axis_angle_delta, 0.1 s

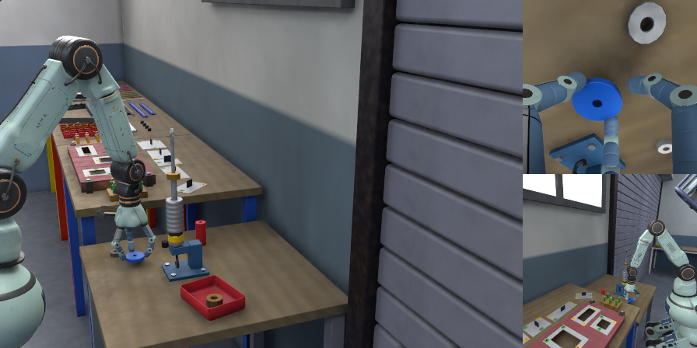R 329 59 31, 0 0 -100, 97 26 0, 54, tips 0 -36 147, 25 15 145, -33 21 147. Base. Camera -319 -1431 753, 57 77 -29, 80 -60 0

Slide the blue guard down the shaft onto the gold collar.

position: 0.4 -0.3 4.8; gripper: 3.9; thumb: 0.0 0.6 -0.1; index: 0.0 0.0 0.0; middle: 0.6 -0.8 -0.2
base: 0.0 0.0 0.0
